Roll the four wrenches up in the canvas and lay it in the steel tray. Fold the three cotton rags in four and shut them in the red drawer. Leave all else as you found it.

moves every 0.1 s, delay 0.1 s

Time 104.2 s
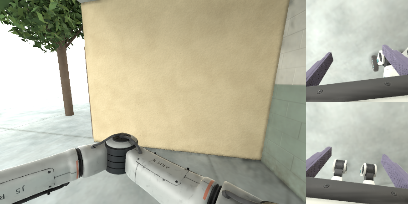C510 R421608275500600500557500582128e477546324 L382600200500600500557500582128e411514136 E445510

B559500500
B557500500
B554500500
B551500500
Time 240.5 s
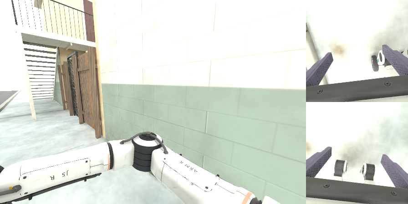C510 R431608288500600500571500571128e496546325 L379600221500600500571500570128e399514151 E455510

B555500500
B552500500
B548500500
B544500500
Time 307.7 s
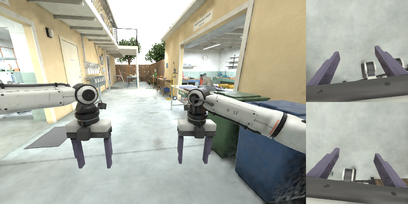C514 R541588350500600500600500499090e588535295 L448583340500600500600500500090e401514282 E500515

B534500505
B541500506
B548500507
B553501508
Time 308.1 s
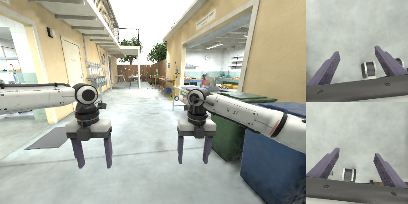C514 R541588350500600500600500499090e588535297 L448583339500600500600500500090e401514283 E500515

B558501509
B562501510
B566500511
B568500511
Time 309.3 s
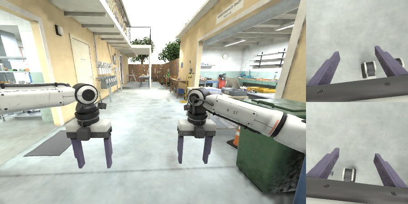C515 R541589349500600500600500499090e588535296 L448584339500600500600500500090e401514283 E500515

B545500507
B538500506
B530501505
B522501504
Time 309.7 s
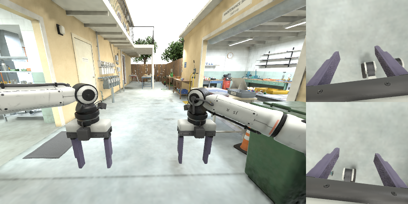C515 R541589349500600500600500499090e588535294 L448584339500600500600500500090e401514281 E500515

B514500502
hold
hold
hold
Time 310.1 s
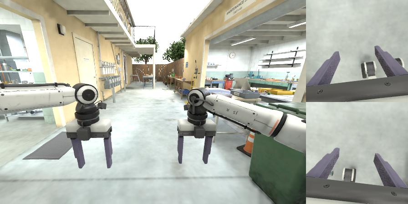C515 R541589349500600500600500499090e588535293 L448584339500600500600500500090e401514280 E500515

hold
hold
hold
E499500
E487499
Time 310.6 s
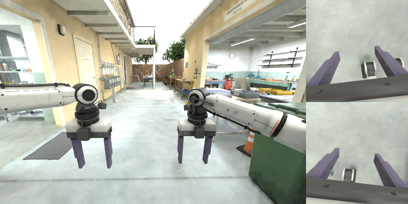C515 R541588350500600500600500499090e588535293 L448584339500600500600500500090e401514280 E500515

E462498
E429497
E397496
E371495
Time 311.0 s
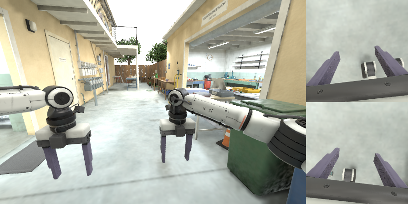C514 R509589356500600500597500524090e569536313 L422584323500600500597500525090e391514254 E486514

E356494
E351494
E359494
E377495
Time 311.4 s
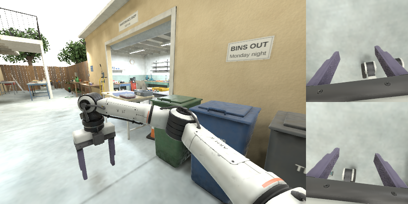C512 R431589336500600500564500577090e505536337 L380584258500600500564500577090e396515185 E449513

E406496
E441497
hold
hold
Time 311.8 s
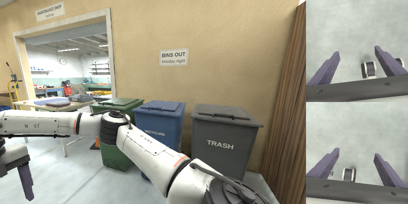C512 R400590308500600500536500593090e469537332 L377585218500600500535500594090e415515153 E431512

hold
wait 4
B501500500
B504500500
B507500500
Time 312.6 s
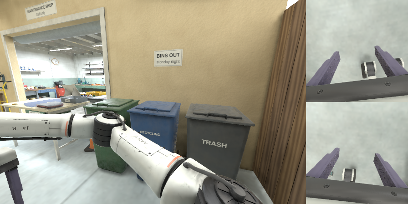C511 R399590307500600500535500594090e467537332 L377585216500600500534500594090e415515152 E430512

B511500500
B514500500
B518500501
B521500501
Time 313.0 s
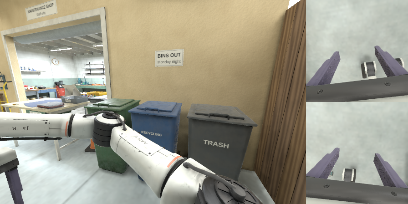C511 R399590307500600500535500594090e467537332 L377585216500600500534500594090e415515152 E430512

B525500500
B528500500
B531500501
B533500501
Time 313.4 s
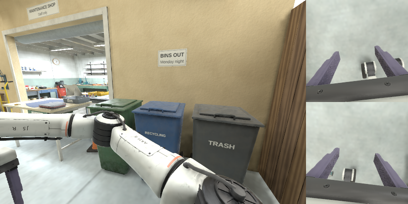C511 R399590307500600500535500594090e468537332 L377585216500600500534500594090e416515152 E430512

B536500501
B540500501
B543500501
B545500501
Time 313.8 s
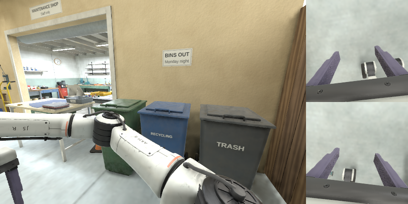C511 R399590307500600500535500594090e465537333 L377585216500600500534500594090e414515153 E430512

B548500501
B551500501
B553500501
B555500501
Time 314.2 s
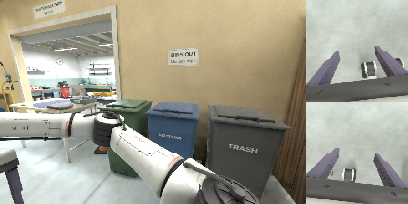C511 R399590307500600500535500594090e465537333 L377585216500600500534500594090e413515153 E430512

B558500501
B560500501
B562500501
B564500501
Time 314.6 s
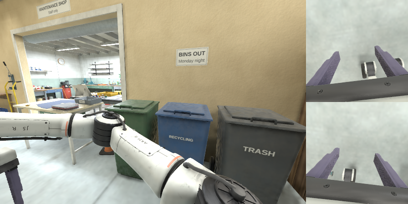C511 R399590307500600500535500594090e465537333 L377585216500600500534500594090e413515153 E430512

B566500502
B567500502
B569500501
B570500501
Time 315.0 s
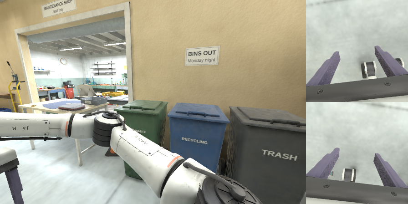C511 R399590307500600500535500594090e468537332 L377585216500600500534500594090e416515152 E430512

B571501502
B572501502
B574500501
B575500501
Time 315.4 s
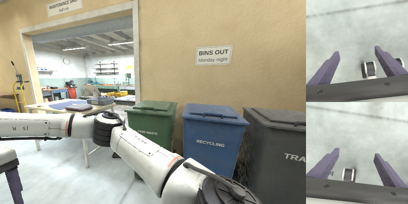C511 R399590307500600500535500594090e464537334 L377585216500600500534500594090e412515154 E430512

B575500502
B575500502
B575500501
B576500501
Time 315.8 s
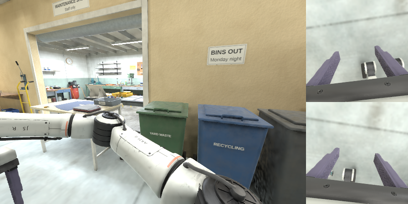C511 R399590307500600500535500594090e464537333 L377585216500600500534500594090e412515153 E430512

B576500502
B576500502
B576500502
B575500501
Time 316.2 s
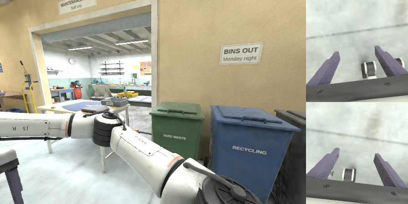C511 R399590307500600500535500594090e464537333 L377585216500600500534500594090e412515153 E430512

B574500501
B574500502
B573500502
B572500501
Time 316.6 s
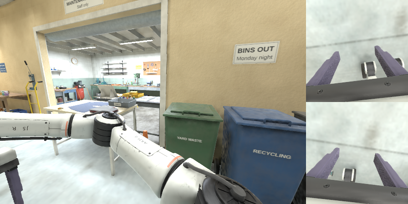C511 R399590307500600500535500594090e464537333 L377585216500600500534500594090e412515153 E430512

B571500501
B569500502
B568500502
B566500501
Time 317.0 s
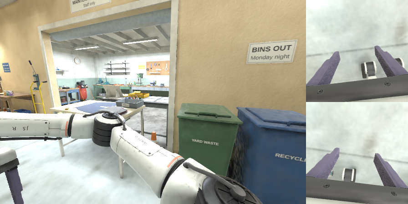C511 R399590307500600500535500594090e464537333 L377585216500600500534500594090e413515153 E430512

B564500501
B563501501
B561501501
B559500501
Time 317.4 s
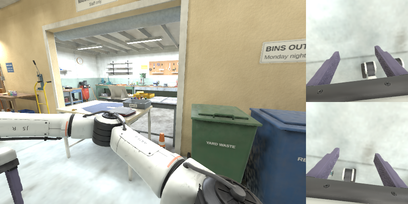C511 R399590307500600500535500594090e465537333 L377585216500600500534500594090e413515153 E430512

B556500502
B554500501
B551500501
B549500501
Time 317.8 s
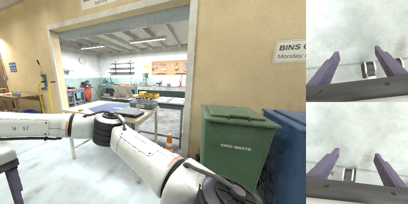C511 R399590307500600500535500594090e468537332 L377585216500600500534500594090e416515152 E430512

B546500501
B544500501
B541500501
B538500501
